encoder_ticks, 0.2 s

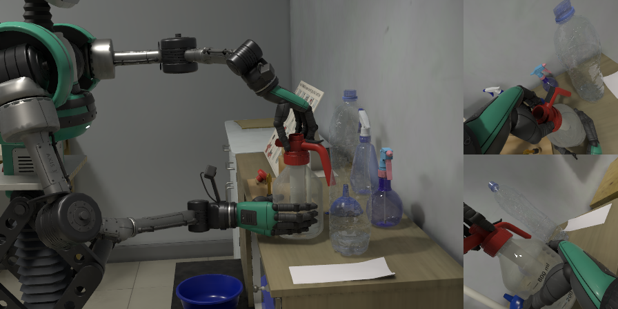R joints 16 19 -49 86 106 53 10, 565 -75 933, 87 48 0, 48 -87 1, 96, tips 15 -12 123, 21 111 121, 4 110 122, -13 110 120, -28 106 101. L joints 93 5 -90 73 54 -84 82, 569 -74 1071, 0 -1 -100, -98 -20 0, 33, tips 25 -25 124, 20 -73 126, 3 -73 126, -12 -65 122, -28 -67 109. Torso joints 340. Base. Camera 363 -1371 1331, 5 98 -21, 100 -6 -5
2225,2259,1496,3029,3250,2646,2160,96,15,-12,123,21,111,121,4,110,122,-13,110,120,-28,106,101,3103,2104,1023,2884,2659,1097,2982,33,25,-25,124,20,-73,126,3,-73,126,-12,-65,122,-28,-67,109,340,0,0,2048

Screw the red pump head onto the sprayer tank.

2226,2262,1495,3028,3251,2637,2166,92,13,13,125,20,88,126,4,101,123,-12,101,123,-27,98,105,3097,2156,1031,2930,2682,1181,2859,18,14,-61,109,20,-46,117,5,-57,120,-12,-65,122,-28,-67,109,340,0,0,2048
